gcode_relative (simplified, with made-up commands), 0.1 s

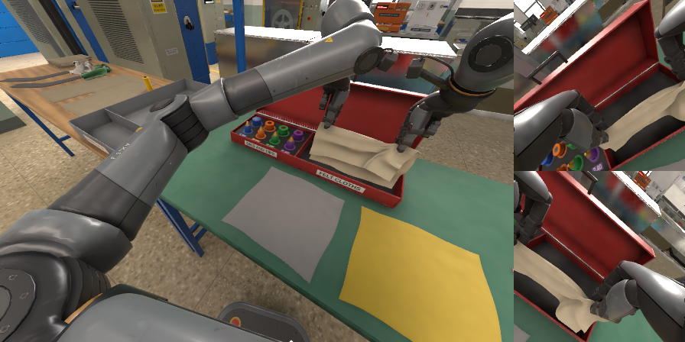R 547 -243 163, -20 7 -98, 93 -29 -21, 0, tips 17 36 124, 24 51 125, 6 50 125, -14 43 57. L 607 -71 166, -21 5 -98, -94 28 22, 0, tips 17 -36 124, 24 -52 125, 6 -51 126, -14 -43 56. Base. Head 14 46. Camera 129 20 419, 68 17 -72, 25 -97 0

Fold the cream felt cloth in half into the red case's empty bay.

T1 G91 G1 X-5.9 Y2.4 Z0.8
T2 G91 G1 X-6.0 Y2.3 Z0.5
